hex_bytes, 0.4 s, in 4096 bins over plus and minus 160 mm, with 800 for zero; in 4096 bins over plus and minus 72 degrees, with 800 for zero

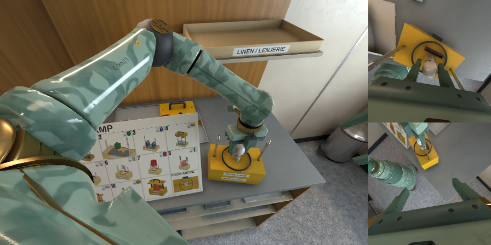R 427 328 254, -47 87 18, 36 0 93, 110. L 192 481 328, 2 100 0, 99 -2 17, 41. Base. Head 39 46. Camera 617, 0 72 69, 100 0 0

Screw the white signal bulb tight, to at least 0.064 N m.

8008008008008008000007FD80A8077FF7F9BE0BEA800800800800800
